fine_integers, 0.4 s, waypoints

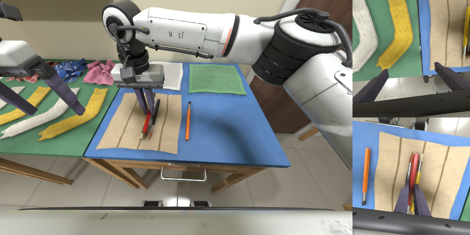R 436 99 850, -1 -1 -100, 6 100 -1, 13. L 370 340 928, 0 0 -100, 0 -100 0, 128. Base. Head 0 52. Camera 145 1 1178, 62 0 -78, 0 -100 0
43602,9887,85016,-923,-31304,217,1301,37003,34015,92830,-31403,-14,-7,12800,0,0,0,13,9009

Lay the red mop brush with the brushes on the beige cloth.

43669,10615,82744,-979,-31364,40,1026,37015,33984,92844,-31412,-15,-6,12800,1,0,2,35,9011
